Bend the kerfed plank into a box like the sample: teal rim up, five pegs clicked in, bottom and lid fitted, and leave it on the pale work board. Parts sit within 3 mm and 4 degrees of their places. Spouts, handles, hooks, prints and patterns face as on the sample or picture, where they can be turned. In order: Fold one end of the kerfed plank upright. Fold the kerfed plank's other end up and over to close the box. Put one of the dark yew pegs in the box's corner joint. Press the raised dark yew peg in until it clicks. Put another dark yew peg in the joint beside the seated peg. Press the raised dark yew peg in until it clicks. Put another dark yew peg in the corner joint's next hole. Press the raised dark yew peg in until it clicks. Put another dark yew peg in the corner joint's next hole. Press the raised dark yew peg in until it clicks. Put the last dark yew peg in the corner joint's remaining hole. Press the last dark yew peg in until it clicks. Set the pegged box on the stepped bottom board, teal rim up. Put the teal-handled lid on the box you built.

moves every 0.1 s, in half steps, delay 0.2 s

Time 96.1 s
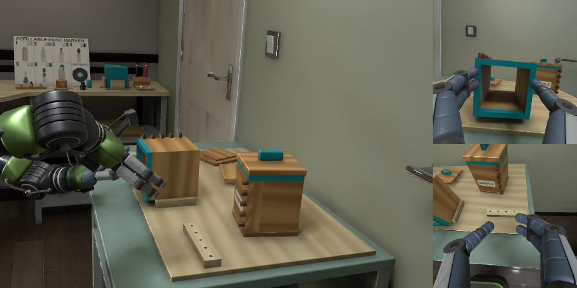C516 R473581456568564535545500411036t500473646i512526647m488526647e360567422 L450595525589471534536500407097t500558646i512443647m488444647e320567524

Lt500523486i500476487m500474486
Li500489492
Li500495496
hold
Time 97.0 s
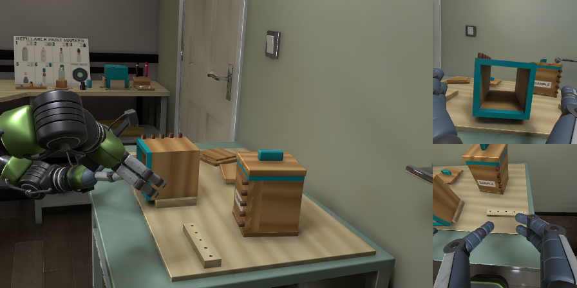C516 R473581456568564535545500411036t500473646i512526647m488526647e360567422 L450595525589471534536500407126t500599630i512402632m488402632e320567524

L530498513t500495503
L529500512t500497502i500504503m500505503
L529498512t500497503i500504503m500504503
L524500508
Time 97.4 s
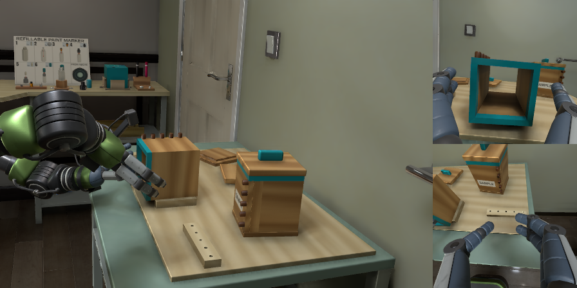C516 R473581456568564535545500411036t500473646i512526647m488526647e360567422 L455595527589471534536500407126t500587638i512415640m488415640e324568524

L518498506t500497502
L510498503t500495502i500504502m500504502
L503498502t500498501i500501500m500501500
hold
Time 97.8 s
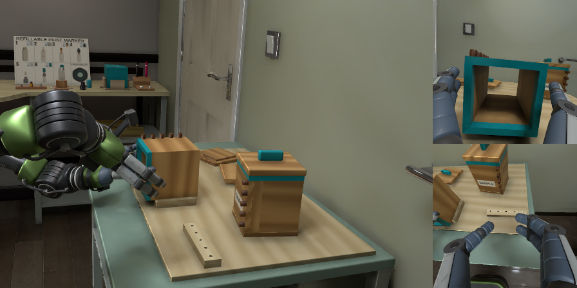C516 R473581456568564535545500411036t500473646i512526647m488526647e360567422 L460595528589471534536500407126t500584641i512419643m488418642e329568524

Li500499499
Lt500493504i500508504m500508504
Lt500488504i500510504m500510504
Lt500488503i500510503m500510503
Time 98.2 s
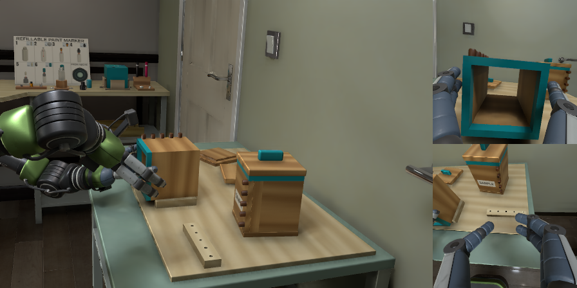C516 R473581456568564535545500411036t500473646i512526647m488526647e360567422 L460595529589471534536500407126t500582642i512420643m488420643e329568524

Lt500499500i500507501m500508501
Lt500498501i500501500m500503501
Lt500486505i500509504m500510504
Lt500471507i500517505m500517505
Lt500464505i500525505m500525505
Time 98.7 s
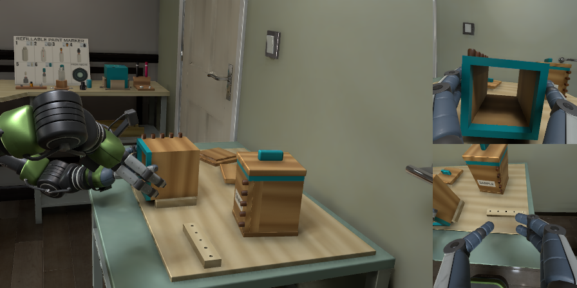C516 R473581456568564535545500411036t500473646i512526647m488526647e360567422 L460595529589471534536500407126t500575644i512430646m488429646e329568524

Lt500466505i500526505m500526505
Lt500468504i500527504m500527505
hold
hold
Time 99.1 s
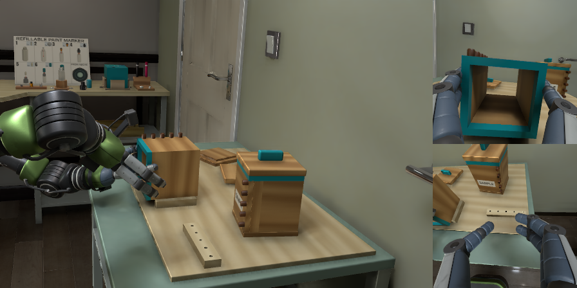C516 R473581456568564535545500411036t500473646i512526647m488526647e360567422 L460595529589471534536500407122t500569646i512430647m488430646e329568524

L499494502
L500488500
L497476500500502500500
L498462499500502503500
L496454499498506509500
L496448499496510515500
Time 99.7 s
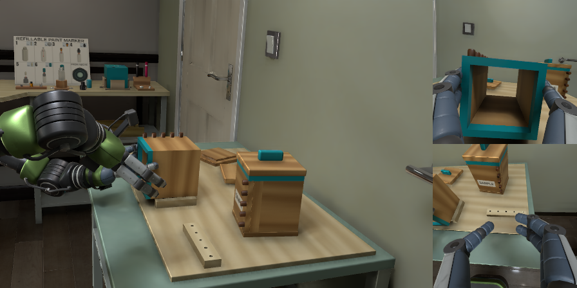C516 R473581456568564535545500411036t500473646i512526647m488526647e360567422 L460594529590471534535500407122t500569646i512430647m488430646e329568524

L493452499492514524500
L493456499490518530500
L492462501489518534500
L492464501489520537500
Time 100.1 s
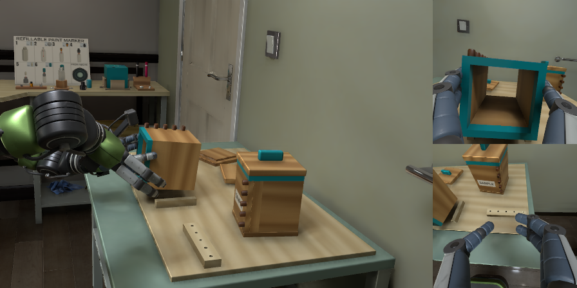C516 R473581456568564535545500411036t500473646i512526647m488526647e359567422 L460587529592478531532500405122t500569646i512430647m488430646e322568524

L493466502488520539500
L493468502489520540500
L493470502489520540500
L493470502489520540500
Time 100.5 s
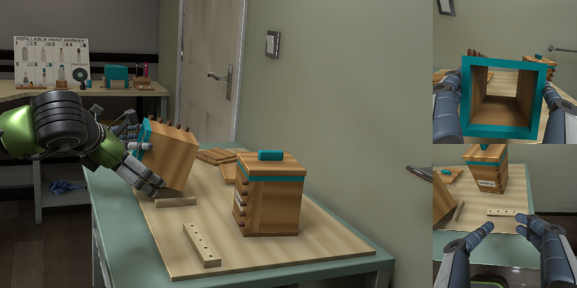C516 R473581456568564535545500411036t500473646i512526647m488526647e360567422 L459581528598502519519499402122t500568646i512430647m488430646e317567522

L493470502487518540500
L494470501487514540500
L493474499486506537500
L493480499487496536500
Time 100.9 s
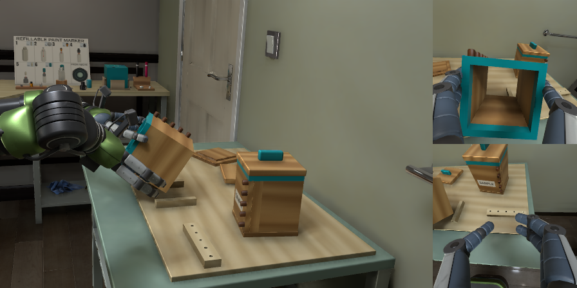C516 R473581456568564535545500411036t500473646i512526647m488526647e360567422 L458576528596526506508496400122t500568646i512430647m488430646e319567522

L492486497487484536500
L492488494487478536500
L492490494487474536500
L492492494489472534500
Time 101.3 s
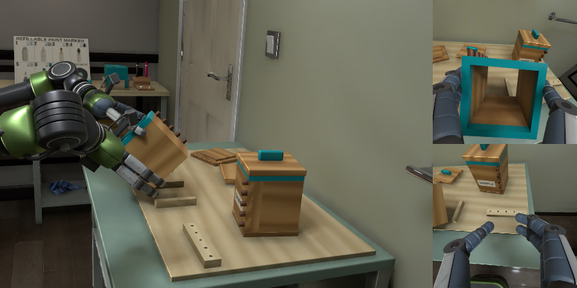C516 R473581456568564535545500411036t500473646i512526647m488526647e360567422 L458574528589545503508490401122t500568646i512430647m488430646e325568523

L494492495489472534500
L495492496489472534500
L494492495487472536500
L492492497487472536500t500470504i500528505m500528505
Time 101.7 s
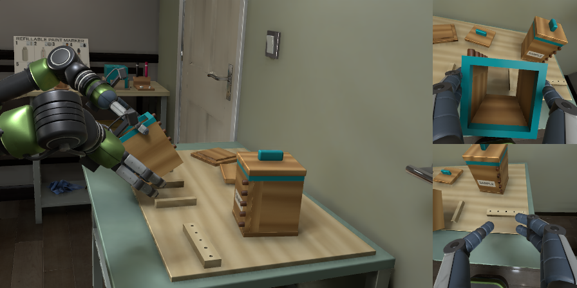C516 R473581456568564535545500411036t500473646i512526647m488526647e359567422 L456573528575565513528487405122t500568646i512430647m488430646e329568524

L492492497487472536500
L492492497489472534500
L495494496490472535500
L495494496490472535500
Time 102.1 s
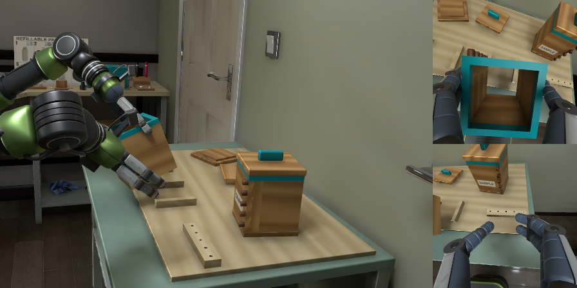C516 R473581456568564535545500411036t500473646i512526647m488526647e359567422 L455572527557580519545488412121t500568646i512430647m488430646e338567525

L495492496489474534500
L494492498488476531500
L494492498490480525500
L497494498494486518500
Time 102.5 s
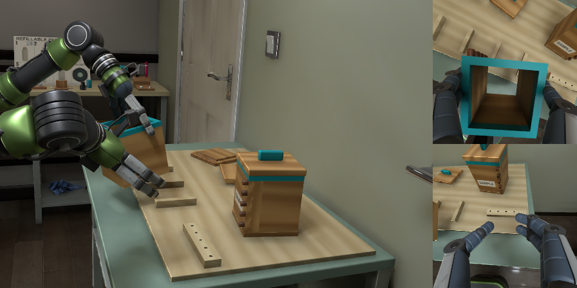C516 R473581456568564535545500411036t500473646i512526647m488526647e359567422 L454572527536591521561495421121t500568646i512430647m488430646e349565525

L498496499497492510500
hold
L497498500
hold
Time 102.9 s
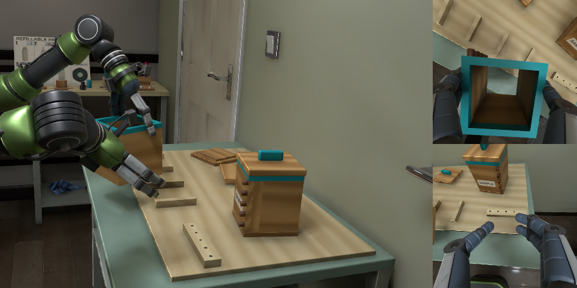C516 R473581456568564535545500411036t500473646i512526647m488526647e359567422 L454572526522595520569499427121t500568646i512430647m488430646e355564525

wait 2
B501499499
B507494490
B518485475
B530474458
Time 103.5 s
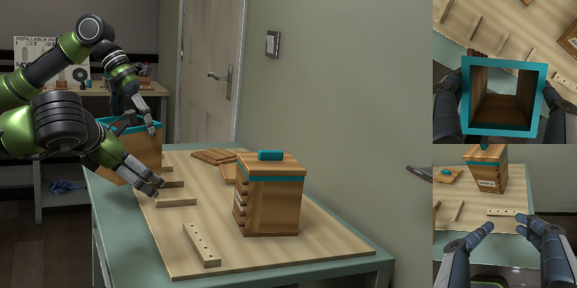C516 R473581456568564535545500411036t500473646i512526647m488526647e359567422 L454572526521596520569500428121t500568646i512430647m488430646e356563525

B539466446
B543463441
B541465444
B533471454
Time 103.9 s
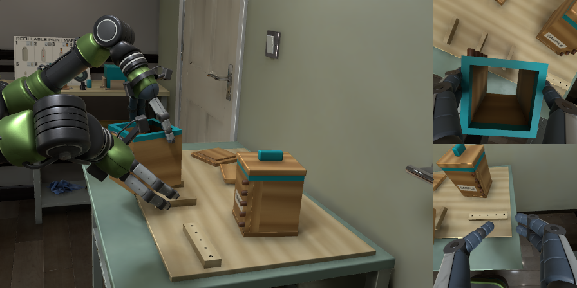C516 R481580441571564528537500407036t500473646i512526647m488526647e368567414 L467571513524595518563499422121t500568646i512430647m488430646e375563517

B521481469
B508492486
hold
hold
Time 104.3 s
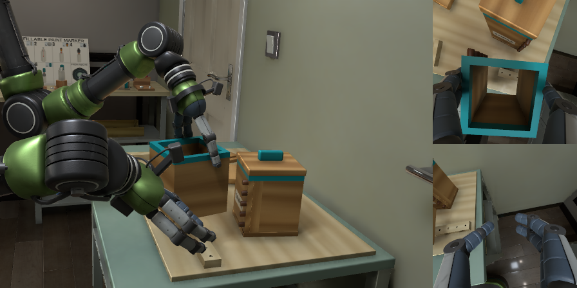C516 R498582408574565518523501403036t500473646i512526647m488526647e378567403 L496572481525596515550500413121t500568646i512430647m488430646e399564504

L499498504499500502500
hold
hold
L501498496
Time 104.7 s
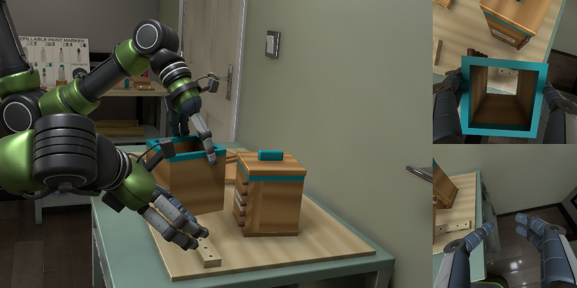C516 R495580409575564517522500402036t500473646i512526647m488526647e378567403 L493571482526596514550499413121t500568646i512430647m488430646e399563504

hold
hold
hold
hold
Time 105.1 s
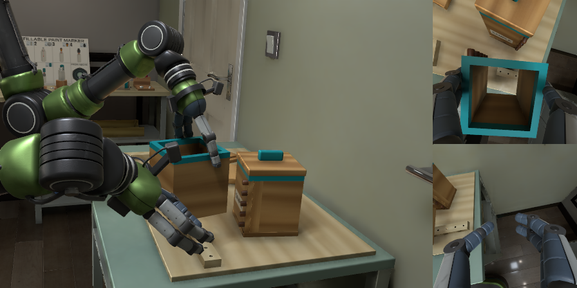C516 R497581408574564517522500402036t500473646i512526647m488526647e378567403 L495572481525596514550500413121t500568646i512430647m488430646e400563504

hold
L499498502
L496496512
L492496529500498500500t500471504i500529505
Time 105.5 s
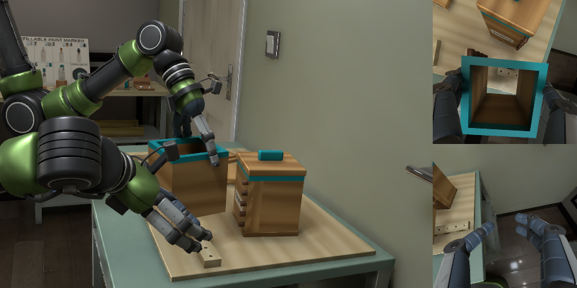C516 R497581408575564517522500402036t500473646i512526647m488526647e378567403 L495572482525596514550500413121t500568646i512430647m488430646e400563504

L489494557
L486494580500496500500
L485494597500496500500
L484494606500494500500
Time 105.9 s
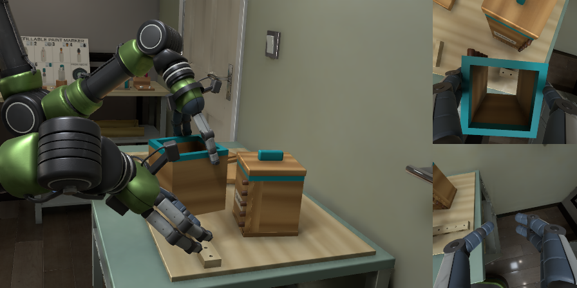C516 R497581408575564517522500402036t500473646i512526647m488526647e378567403 L494572485525596514550500413121t500569646i512430647m488430646e399564505

L484494609
L483492611500494500500
L481494609
L483492611502494501500
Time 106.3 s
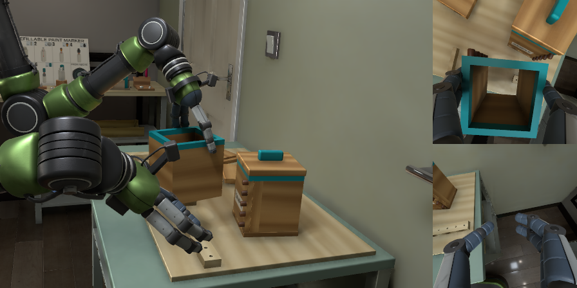C516 R497581408575564517522500402036t500473646i512526647m488526647e378567403 L492571503525596515552499415121t500569646i512431647m488430646e396565510

L483492611502494501500
L484492609
L484494609500496500500
L484494609500494500500
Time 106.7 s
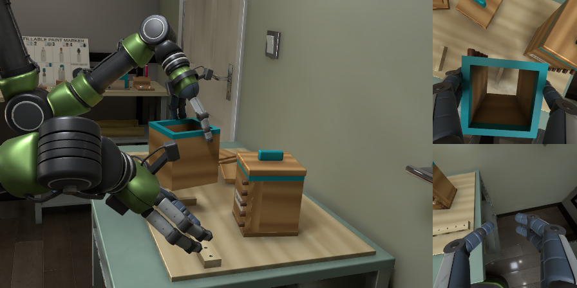C516 R497581408575564517522500402036t500473646i512526647m488526647e378567403 L490570522524596516555500416121t500569646i512430647m488430646e396565514

L490496611
L497498609502494501500
L507502609502494501500
L514506607
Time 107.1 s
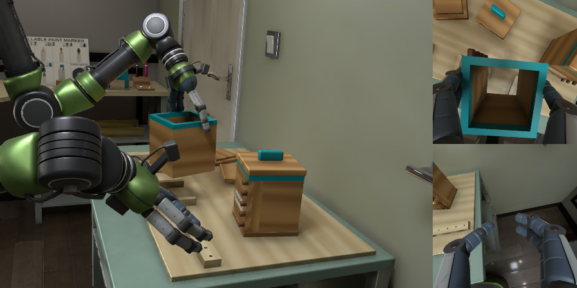C516 R497581408575564517522500402036t500473646i512526647m488526647e378567403 L487570540524596516557499418121t500569646i512431647m488430646e397564519

L518510607500494500500
L521510607
L521510607500494500500
L521508607
